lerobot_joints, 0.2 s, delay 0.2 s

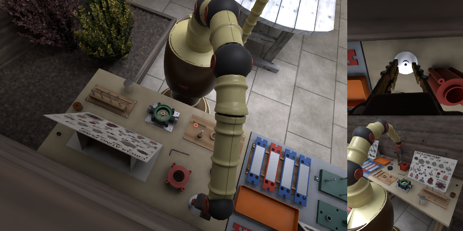R joints -23 56 18 52 0 54 22, 751 299 845, 1 0 -100, 0 -100 0, 42. Torso joints 256. Base. Camera 827 124 1756, -41 -9 -91, -39 92 8
{"j1.pos": -22.5, "j2.pos": 56.0, "j3.pos": 17.5, "j4.pos": 52.2, "j5.pos": -0.3, "j6.pos": 53.5, "j7.pos": 22.5, "grip.pos": 32, "t1.pos": 256.3, "forward.pos": 0.0, "left.pos": 0.0, "turn_left.pos": 0.0}

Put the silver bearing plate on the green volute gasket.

{"j1.pos": -22.3, "j2.pos": 57.3, "j3.pos": 17.9, "j4.pos": 51.8, "j5.pos": -0.1, "j6.pos": 52.3, "j7.pos": 22.4, "grip.pos": 32, "t1.pos": 256.2, "forward.pos": 0.0, "left.pos": 0.0, "turn_left.pos": 0.0}
